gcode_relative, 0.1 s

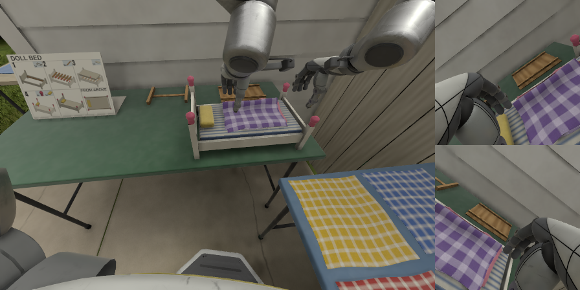R 612 -221 254, 13 5 -99, 97 21 14, 64, tips 12 10 134, 25 91 135, 6 91 135, -12 92 131. L 569 -3 255, 14 1 -99, -97 -21 -14, 65, tips 12 -10 134, 25 -91 135, 6 -91 136, -11 -91 131. Base. Head 6 48. Camera 133 7 520, 66 7 -75, 11 -99 0

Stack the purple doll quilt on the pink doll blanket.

T1 G91 G1 X0.0 Y0.0 Z0.0 A0.0 B0.0 C0.0 S64.6
T1 M100 (ring) 0.0 1.0 0.1
T2 G91 G1 X0.0 Y0.0 Z0.0 A0.0 B0.0 C0.0 S65.8
T2 M100 (middle) 0.0 -1.1 -1.0
T2 M100 (ring) 0.0 -1.9 0.0
